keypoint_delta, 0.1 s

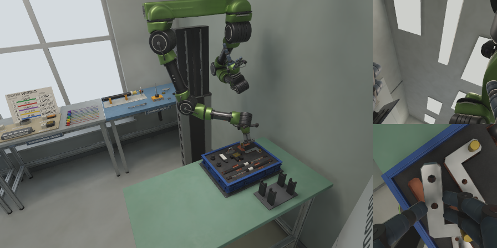R 348 799 1091, 21 97 9, -4 11 -99, 16, tips 0 -17 144, 12 16 146, -12 16 146. L 231 243 1140, -23 -85 -48, -39 -37 85, 126, tips 0 75 145, 12 -74 147, -12 -74 147. Base. Camera 930, -3 51 86, 100 7 0

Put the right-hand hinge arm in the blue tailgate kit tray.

R506505515477506480485501509t500517493i500485494m500485494 L500500500500500500500500500 B500500500
